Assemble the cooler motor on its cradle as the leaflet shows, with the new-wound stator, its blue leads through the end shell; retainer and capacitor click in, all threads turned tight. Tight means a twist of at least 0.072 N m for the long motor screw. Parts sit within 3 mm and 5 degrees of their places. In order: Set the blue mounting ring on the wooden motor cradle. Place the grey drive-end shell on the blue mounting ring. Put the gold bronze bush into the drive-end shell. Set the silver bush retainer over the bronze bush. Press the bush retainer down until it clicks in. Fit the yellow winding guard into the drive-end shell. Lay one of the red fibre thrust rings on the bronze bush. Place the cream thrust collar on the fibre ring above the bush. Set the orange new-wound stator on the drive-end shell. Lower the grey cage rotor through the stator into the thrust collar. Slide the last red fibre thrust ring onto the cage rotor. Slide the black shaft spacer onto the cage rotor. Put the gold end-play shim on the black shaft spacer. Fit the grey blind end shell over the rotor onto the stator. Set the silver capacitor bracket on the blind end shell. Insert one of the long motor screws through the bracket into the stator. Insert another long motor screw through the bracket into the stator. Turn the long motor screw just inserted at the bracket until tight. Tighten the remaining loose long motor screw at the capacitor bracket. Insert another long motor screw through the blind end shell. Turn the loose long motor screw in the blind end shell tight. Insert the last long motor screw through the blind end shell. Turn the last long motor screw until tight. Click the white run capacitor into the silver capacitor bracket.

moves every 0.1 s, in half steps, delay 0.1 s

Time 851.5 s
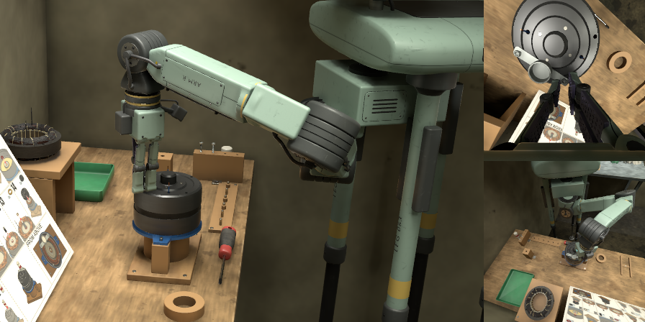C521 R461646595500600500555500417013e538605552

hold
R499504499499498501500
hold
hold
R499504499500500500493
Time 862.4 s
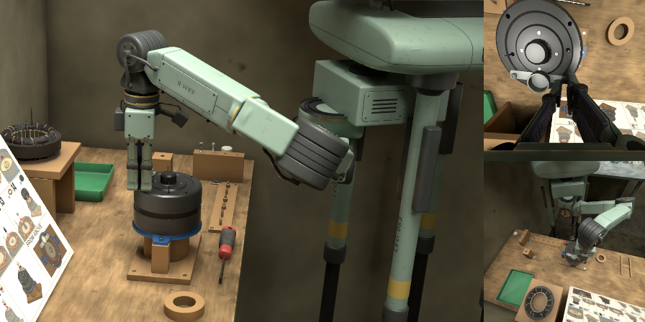C521 R460646596500600500496500400008e534611550

R501506501499528499500
hold
hold
R503504497501502499510
R503504497501494499507
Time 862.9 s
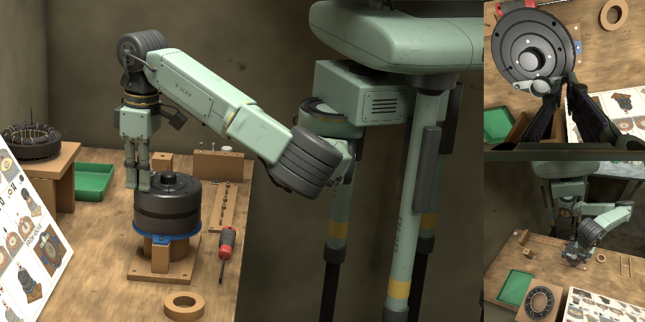C521 R460646596500600500477500403007e531615549

R504504496499452499500e517474505
R503504494499408499500
R503504494500390500500
R501504493500392500500e529452516
R500504494500430500500
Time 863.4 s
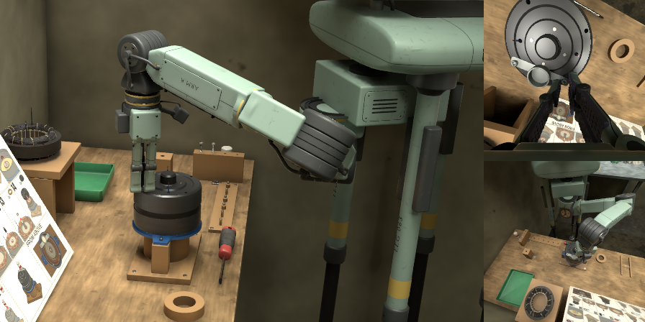C521 R461646595500600500542500409014e536608551

hold
R497504497500496500500
hold
R499500499
R499486499
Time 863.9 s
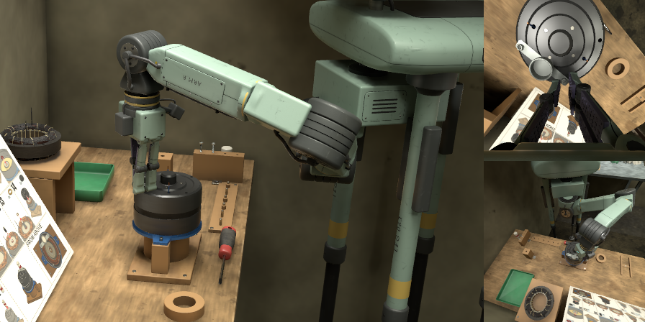C521 R461646595501600500560500420014e538603553

R499468501499498501500
R500458506499486501500
R502462510500470500500e495486509
R501478514500448500500e492492506
R500494521500426500500e487500502
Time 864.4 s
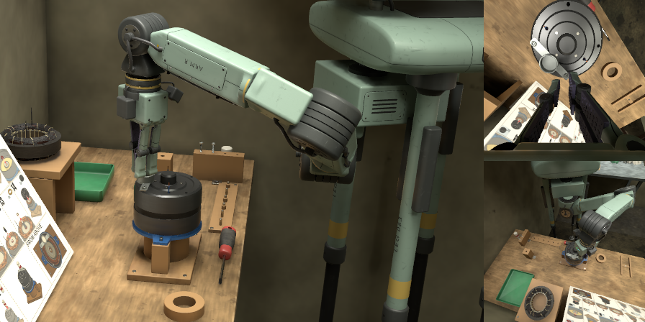C521 R461638596500600500572500431014e538600555

R501500523500418500500e487500502
R501500525500414500500e489498503
R502500524500414500500e487500502
R501500523500414500500e489498503
R501500523500414500500e489498503
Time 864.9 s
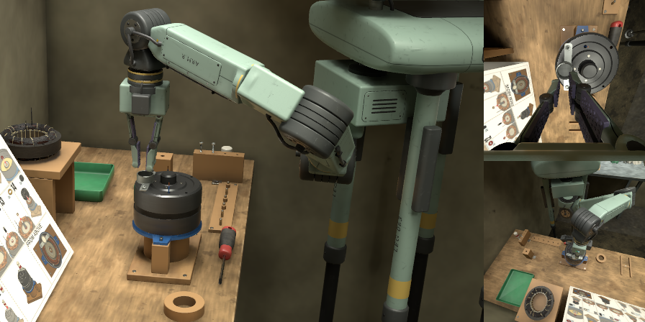C521 R461637603500600500600500501014e535599555

R501500525500412500500e489500503
R501500525501414501500e486504501
R500500524501414501500e487502502
R501500523500414500500e485504502
R502502524501412499500e487498505
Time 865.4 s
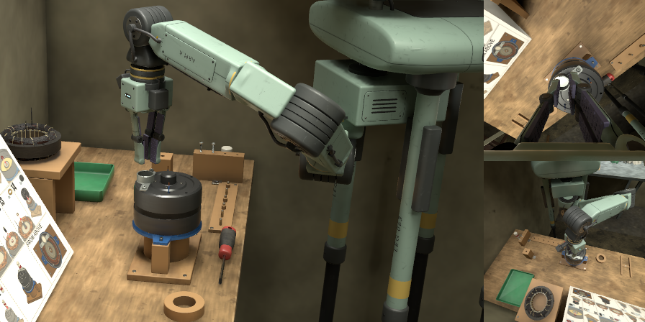C521 R461637609500600500569500573014e531599556

R501502525501412499500e487496505
R501502523500418500500e487498505
R501510520500428500500e489504500
R501518514500444500500e489510498
R500514508500468500500e491510498
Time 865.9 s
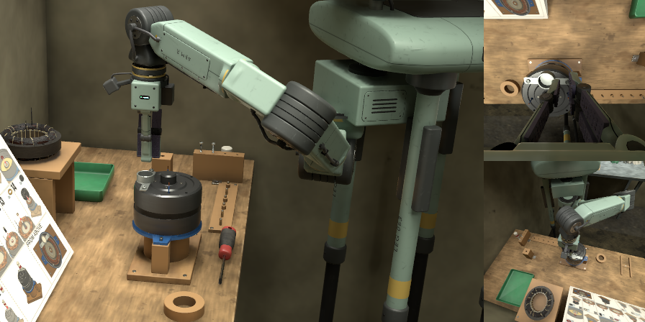C521 R462639615500600500501500600014e528599557

R500506503
hold
hold
R500500500500500500500
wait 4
R500512500
R501522499
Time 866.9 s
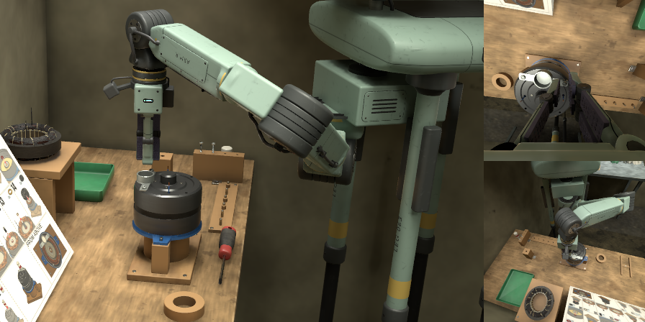C521 R462640616500600500492500600014e527600557

R501528499
R500524500
R500514503
hold
R500502500
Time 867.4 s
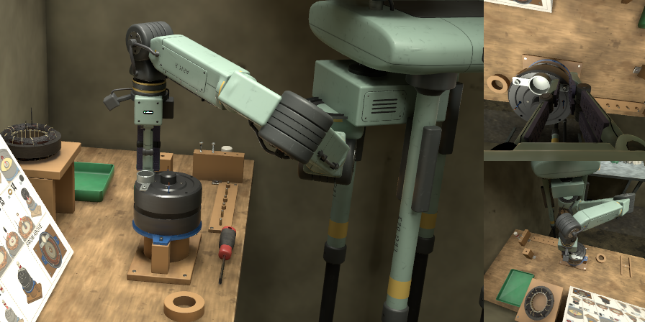C521 R462646616500600500492500600014e527602556

hold
R500502500500500500493
hold
hold
hold
hold
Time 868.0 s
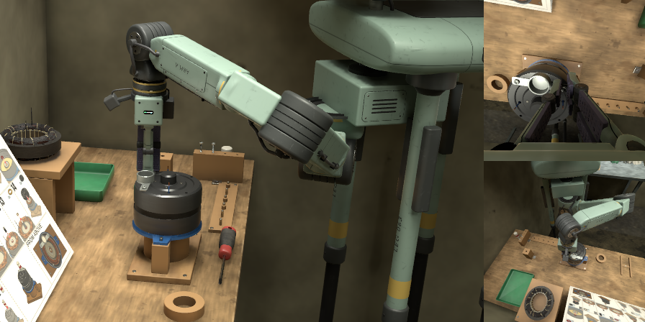C521 R462646616500600500492500600008e527602556

hold
R500500500500506500497
R499500501500542500500
R500500503500582500500
R502500504500600500500
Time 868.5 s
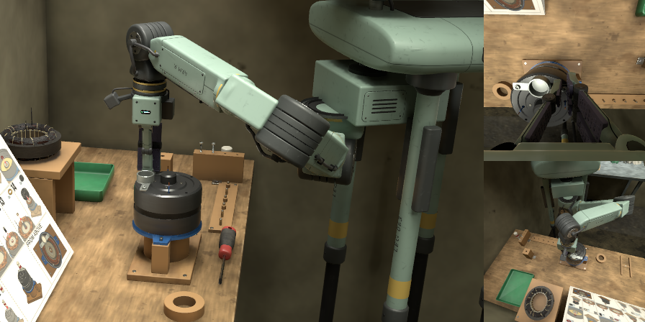C521 R462646616500600500513500599008e526604555

R502500504500604500500e481530494
R503500503500604500500e493514496
R503500503500604500500e499504499
R504500501500604500500e503500500
R504500501500602500500e503504497
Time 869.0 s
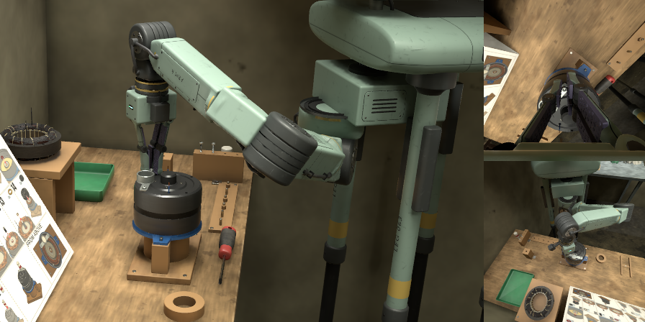C521 R463646617500600500589500546008e521611554

R506502500500606500500e504500498
R504502498500606500500e508494500
R506502497500602500500e504502498
R504502496500598500500e507498498
R503502497500562500500e508492500
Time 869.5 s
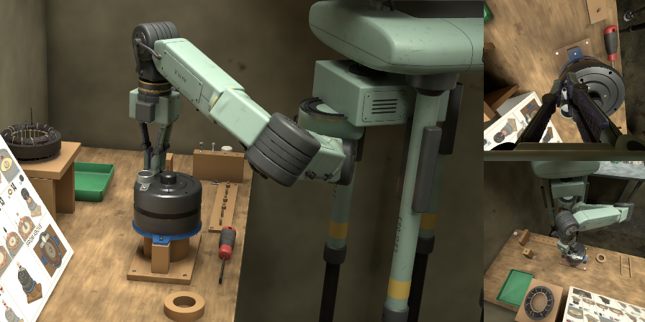C521 R464646617500600500588500453008e522611553

R501502499500522500500
hold
hold
R499502499500500500506
R499500499
hold
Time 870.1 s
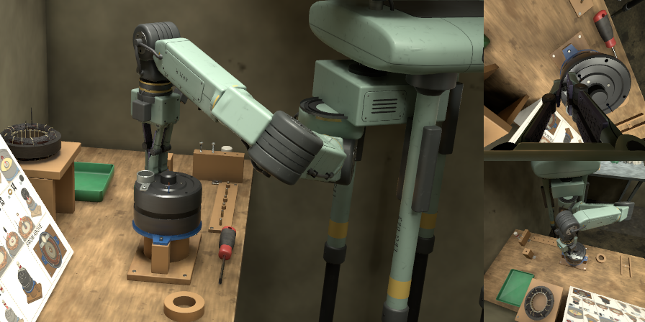C521 R465646617500600500578500437008e523610553

R499500499500498500500
R499500499500476500500
R497500500500436500500
R496502502500408500500
R494502503500400500500e516466512
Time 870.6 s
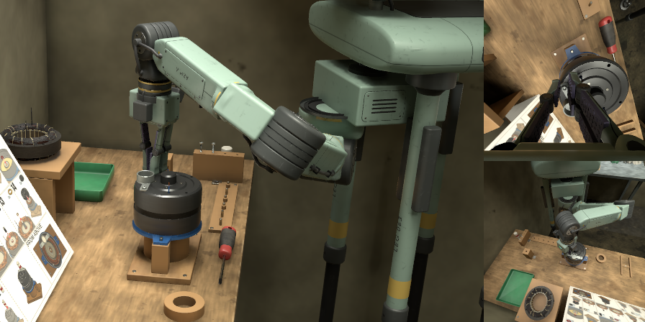C521 R464646617500600500590500456013e525607554

R494502500500400500500e503488506
R494502500500400500500e499496501
R494502500500398500500e497500500
R496502499500400500500e501496501
R494502497500398500500e503498500
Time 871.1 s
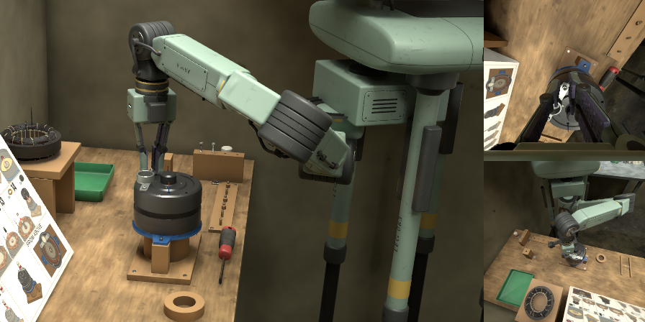C521 R463646617500600500589500546014e527602556

R496502496500400500500e494510497
R497502494500398500500e503504497
R498502493500402500500e506502497
R500502494500422500500
R500502497500462500500e506496500
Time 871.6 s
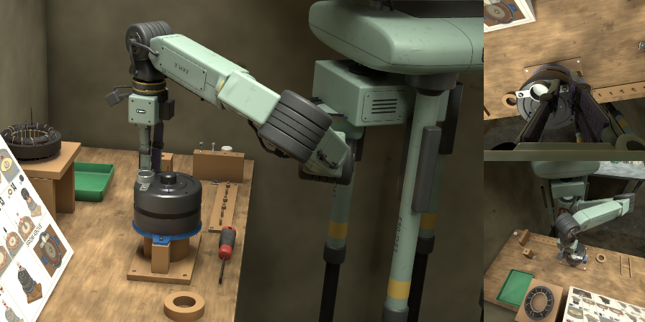C521 R462646616500600500515500599014e527602556

hold
hold
R501502501500500500493
hold
hold
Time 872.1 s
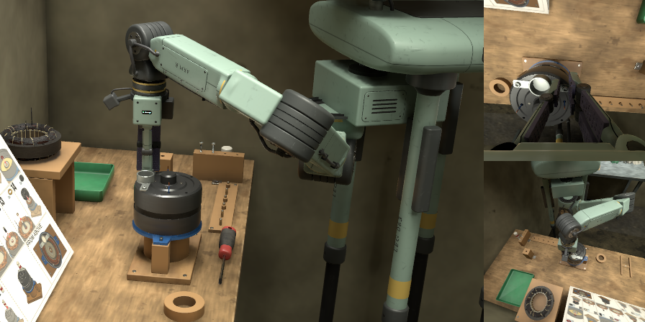C521 R462646616500600500498500600013e527602556

hold
hold
hold
R500502500500508500500
R500500503500544500500
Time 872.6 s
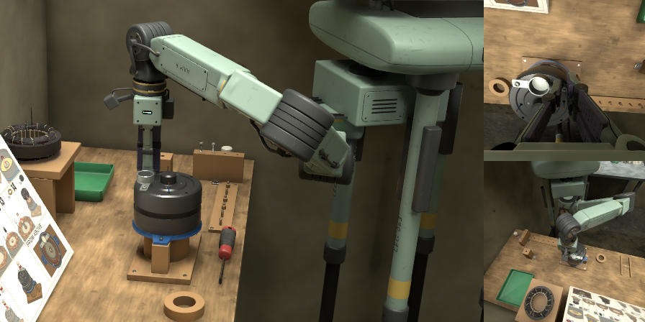C521 R462646616500600500498500600008e527602556

R502500504500582500500
R502500504500600500500
R503500506500604500500e477536493
R504500504500602500500e487520496
R506500503500604500500e499504499
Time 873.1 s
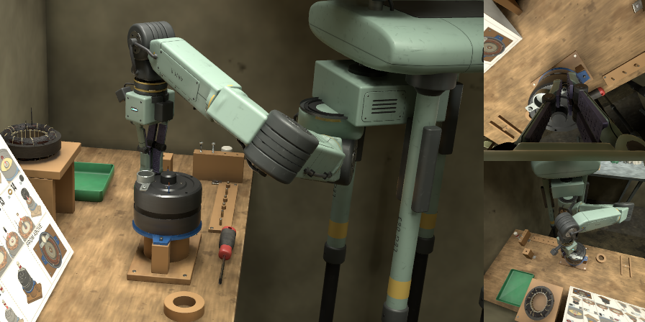C521 R462646617500600500569500572008e522610554

R504498501500604500500e501502499
R506498500500602500500e503500500
R506498500500604500500e508494500
R506498500500602500500e504498498
R506498497500604500500e504500498
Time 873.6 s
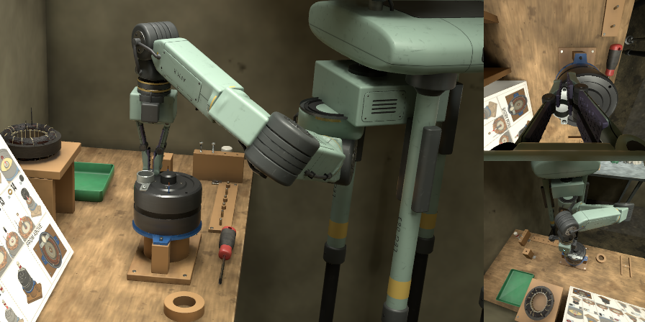C521 R464646618500600500599500483008e522611554

R504496496500596500500e510490501
R503498497500558500500e511486502
R501498499500520500500
hold
hold
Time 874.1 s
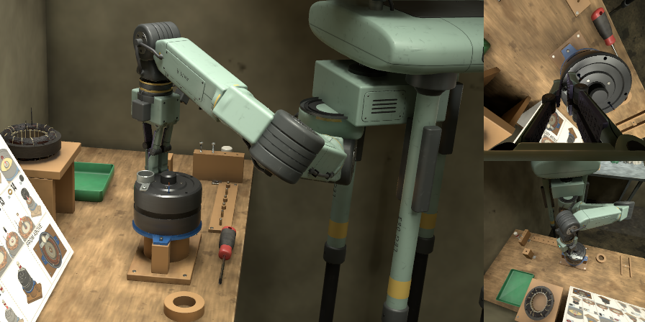C521 R465646617500600500575500434008e524610553

R500498500500500500506
hold
hold
hold
R500500500500496500500
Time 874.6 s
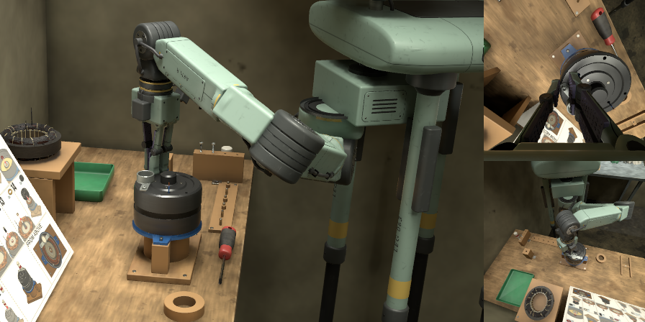C521 R465645617500600500575500434014e524610553

R499500501500464500500
R496502502499426499500
R496500502499402499500
R494500500500398500500e512476508
R494500500501398501500e496506499
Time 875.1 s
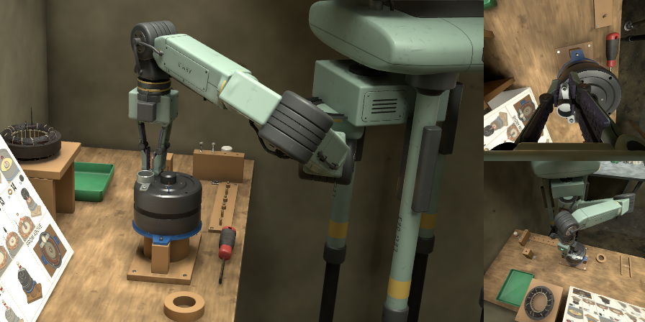C521 R464646617501600500599499484014e527602556

R493502499501398501500e496506499
R496500499500398500500e500496503
R496502499500396500500e497502500
R496502496500396500500e497502500
R497502494500398500500e503498500
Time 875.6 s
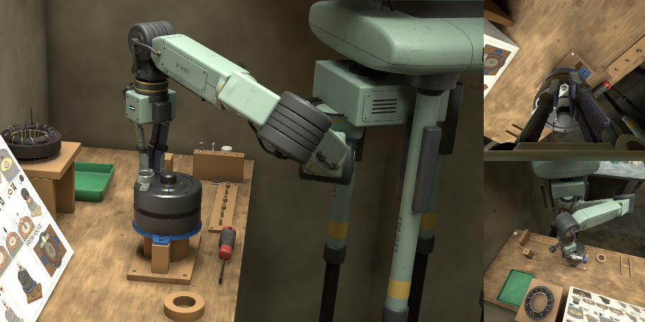C521 R462646617500600500570500572014e527603556

R497502494500398500500e503500500
R500502494500402500500e503500500
R500502494500430500500e501502499
R500502497500472500500
R500502500
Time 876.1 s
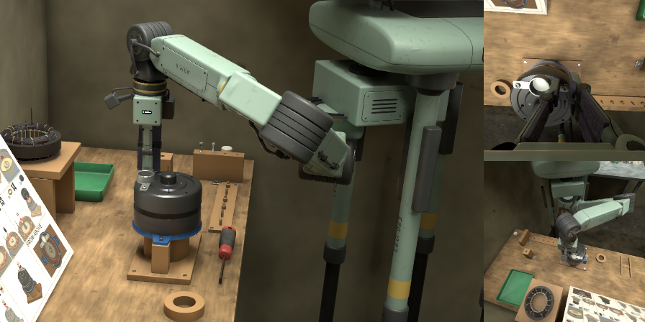C521 R462646616500600500499500600014e527602556

hold
R500502500500502500493
hold
hold
R500502500
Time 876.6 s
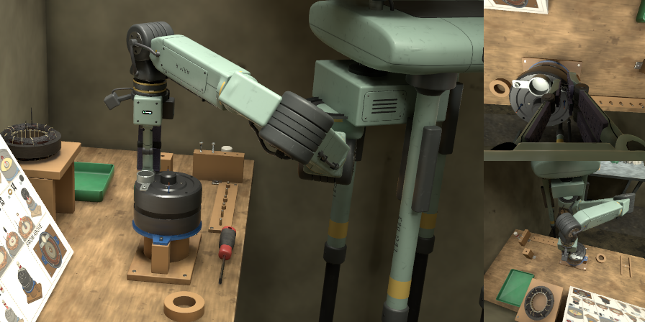C521 R462646616500600500499500600009e527603556

R500502500500502500500
R500502503500534500497
R502502504500576500500
R502502504500598500500
R503502506500602500500e479532494
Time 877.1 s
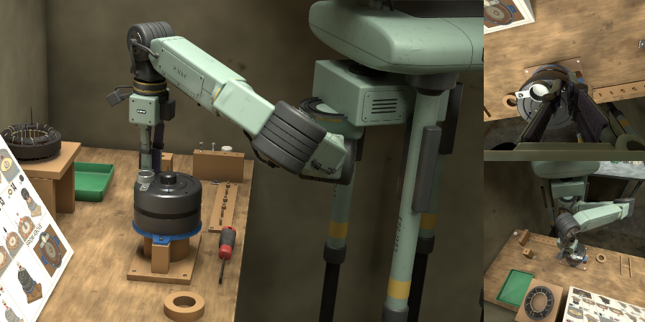C521 R462646616500600500535500594008e525606555

R504502504500602500500e489518498
R504502504500604500500e497504500
R506502503500604500500e500502500
R504502501500602500500e501502499
R506502500500602500500e506496500
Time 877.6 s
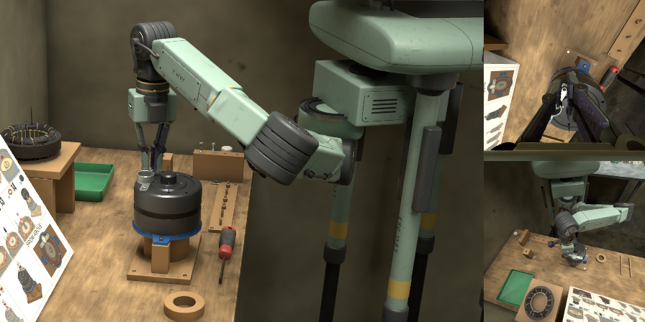C521 R463646618500600500597500525008e522611554

R506502500500602500500e504500498
R506502497500604500500e503506497
R506502497499600499500e504500498
R503502497499568499500e507492501
R501502499500528500500
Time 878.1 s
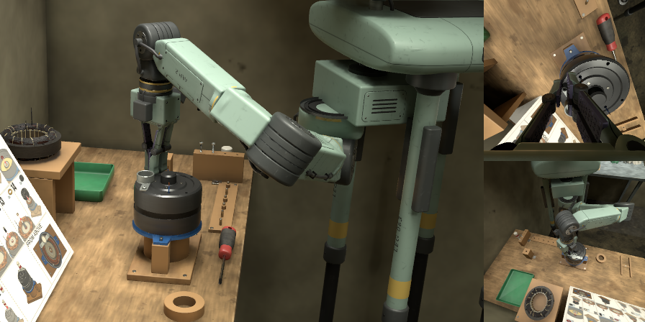C521 R465646617500600500578500438008e523611553

hold
hold
R500502500500498500506
hold
hold
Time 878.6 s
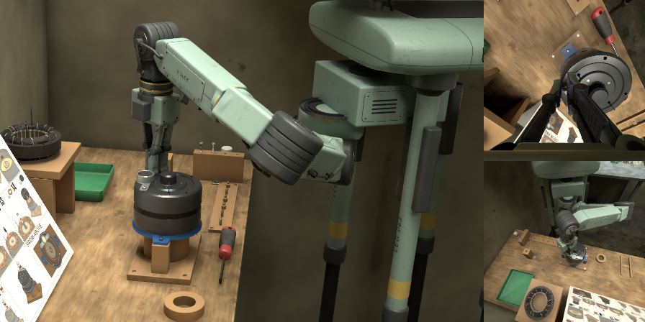C521 R465646617500600500574500433009e523610553

hold
R500502500501496499500
R497502500501464499500
R496502502500424500500
R496502502500402500500
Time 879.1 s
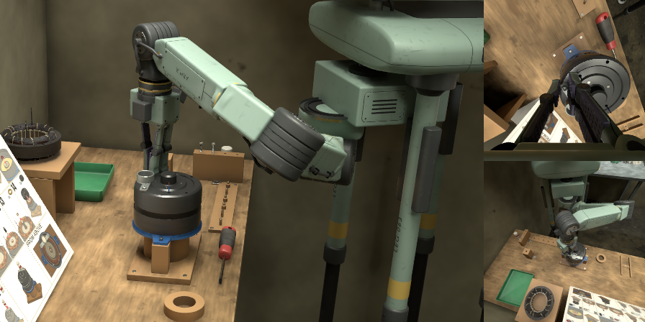C521 R464646617500600500585500447014e524609554

R494502503500396500500e515468511
R494502500500394500500e500494503
R494502500500396500500e499496501
R493502499501396501500e500498500
R494502497501398501500e494510497
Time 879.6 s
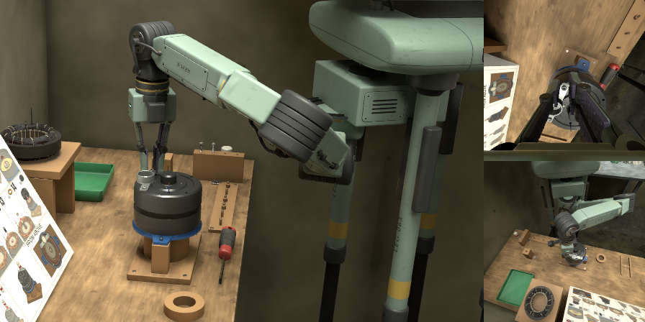C521 R463646617500600500592500540014e527602556

R496502496500400500500e501502499
R496502496500398500500e501498501
R497502494500398500500e498508496
R498502493500402500500e504500498
R500502494500432500500
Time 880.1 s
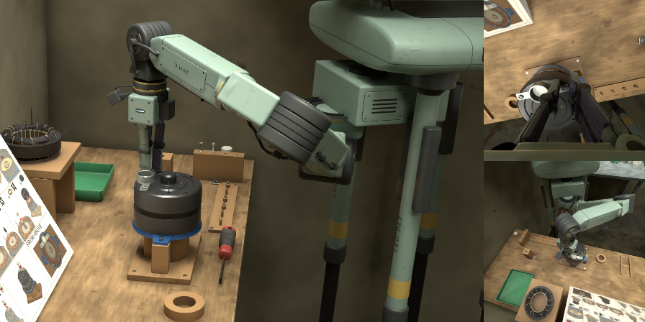C521 R462646616500600500521500598014e526603556

R501502499500472500500
hold
R500502500500500500500
R500502500500500500493
hold
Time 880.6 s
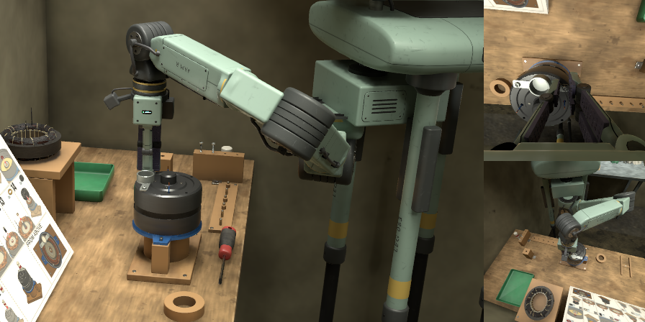C521 R462646616500600500499500600014e528601556

hold
R500502500
R500502500500504500500
R500502503500536500497
R502502504500576500500
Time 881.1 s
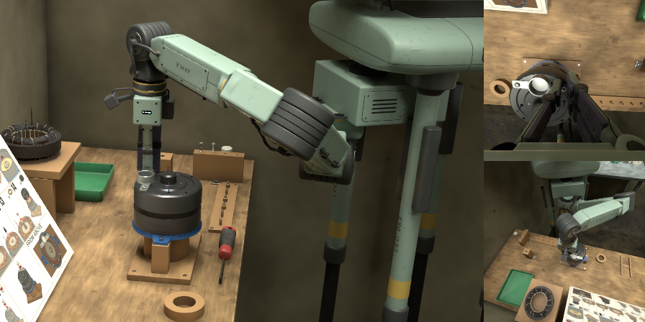C521 R462646616500600500503500600008e528601556

R503502506500598500500
R503502506500602500500
R504502504500606500500e483528495
R504502504500604500500e504498498
R506502503500602500500e501502499
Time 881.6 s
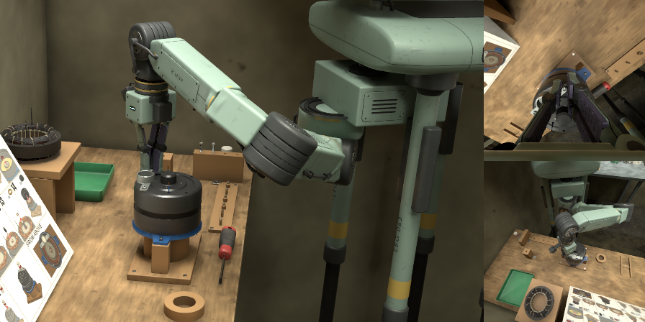C521 R462646617500600500580500560008e521611554

R506502503501604499500e501502499
R506502500501604499500e501504499
R506502500500604500500e501504499
R506502497500602500500e504502498
R506502497500600500500e506502497
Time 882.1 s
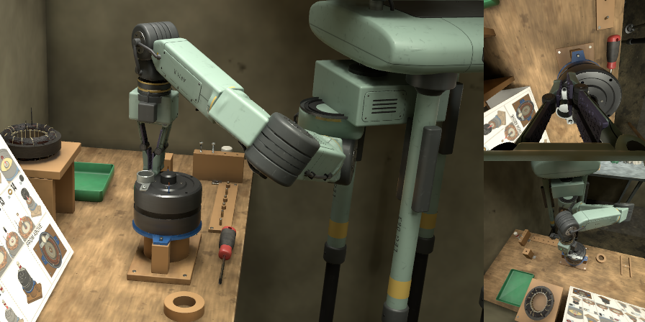C521 R464646617500600500595500468008e522611554

R504502498500568500500e504500498
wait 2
R500502500500500500500
hold
R500502500500500500506
hold
